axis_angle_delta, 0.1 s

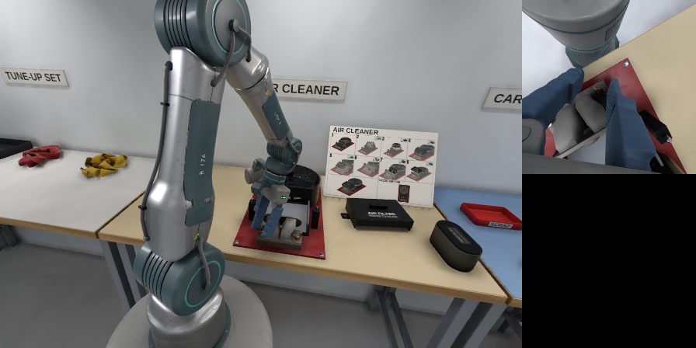R 235 -211 70, -10 33 -94, 96 29 0, 40. Base. Camera -322 -41 536, 85 -27 -45, -29 -96 2

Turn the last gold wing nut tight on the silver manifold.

position: -0.2 -0.6 0.0; rotation: -0.76 -0.65 -0.04 0.3
base: 0.0 0.0 0.0
